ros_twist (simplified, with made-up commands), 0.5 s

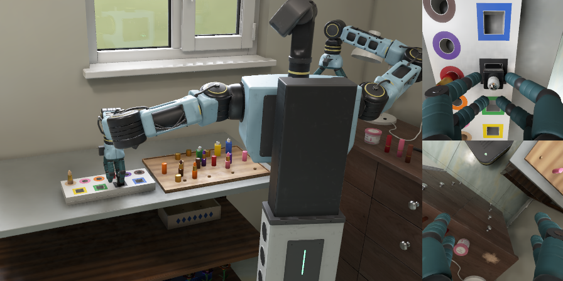R 423 -239 1121, 0 0 -100, 57 82 0, 112, tips 19 -66 131, 19 66 131, -19 66 131, -19 -66 131. L 264 560 841, 0 0 -100, -95 -31 0, 31, tips 19 24 130, 19 -23 131, -19 -13 128, -19 13 127. Base. Camera -1201 407 1552, 92 -12 -36, -11 -99 3

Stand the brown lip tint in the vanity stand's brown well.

right_twist: {linear: {x: -0.001, y: 0.000, z: 0.000}, angular: {x: 0.00, y: 0.00, z: 0.00}}
right_gripper: {position: 0.112}
right_thumb: {thumb_x: 0.000, thumb_y: 0.000, thumb_z: 0.000}
right_index: {index_x: 0.000, index_y: 0.000, index_z: 0.000}
right_middle: {middle_x: 0.000, middle_y: 0.000, middle_z: 0.000}
right_ring: {ring_x: 0.000, ring_y: 0.000, ring_z: 0.000}
left_twist: {linear: {x: 0.042, y: -0.094, z: 0.110}, angular: {x: 0.00, y: 0.00, z: 0.08}}
left_gripper: {position: 0.025}
left_thumb: {thumb_x: 0.000, thumb_y: -0.014, thumb_z: -0.001}
left_index: {index_x: 0.000, index_y: 0.017, index_z: -0.002}
left_middle: {middle_x: 0.000, middle_y: 0.004, middle_z: 0.002}
left_ring: {ring_x: 0.000, ring_y: -0.004, ring_z: 0.002}
cmd_vel: {linear: {x: 0.000, y: 0.000}, angular: {z: 0.000}}
